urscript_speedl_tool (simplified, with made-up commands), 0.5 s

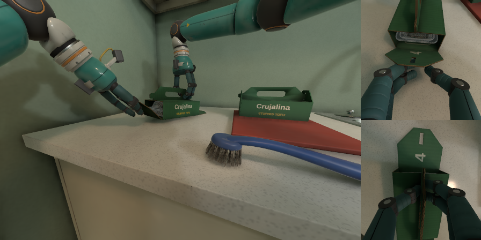R 17 27 499, 8 99 -7, 78 -11 -62, 0, tips 0 -6 144, 12 11 146, -12 8 143. L -126 56 335, 47 72 51, 73 1 -68, 12, tips 0 15 145, 12 -14 147, -12 -14 146. Base. Head -31 14. Camera 101, 0 25 97, 100 0 0

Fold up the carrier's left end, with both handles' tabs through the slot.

right: speedl(in_tool([-0.001, 0.001, -0.001, 0.00, 0.00, 0.00]), a=5)
right: rq_move(255)
right: set_thumb([0.000, 0.000, 0.000])
right: set_index([0.000, 0.000, 0.000])
right: set_middle([0.000, 0.000, 0.000])
left: speedl(in_tool([0.036, -0.006, 0.003, 0.00, 0.00, 0.00]), a=5)
left: rq_move(230)
left: set_thumb([0.000, 0.000, 0.000])
left: set_index([0.000, 0.000, 0.000])
left: set_middle([0.000, 0.000, 0.000])
set_base([0.000, 0.000, 0.000])
set_head([0.00, 0.00])
